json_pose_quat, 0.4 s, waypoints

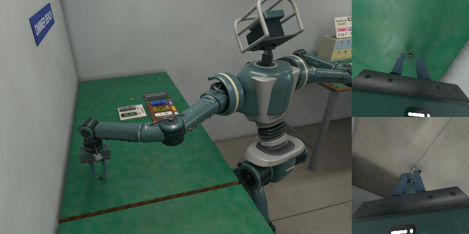R 179 -458 885, 0 -1 -100, -86 -51 0, 19. L 143 756 841, 1 0 -100, 31 95 0, 31. Base. Camera -718 905 1560, 74 -44 -50, -52 -85 -2
{"right": {"position": [0.179, -0.458, 0.885], "rotation": [0.002, 0.870, -0.493, 0.002], "gripper": 0.019}, "left": {"position": [0.143, 0.756, 0.841], "rotation": [0.004, 0.158, 0.987, -0.001], "gripper": 0.031}, "base": [0.000, 0.000, 0.000]}

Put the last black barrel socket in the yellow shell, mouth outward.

{"left": {"position": [0.145, 0.756, 0.818], "gripper": 0.019}}
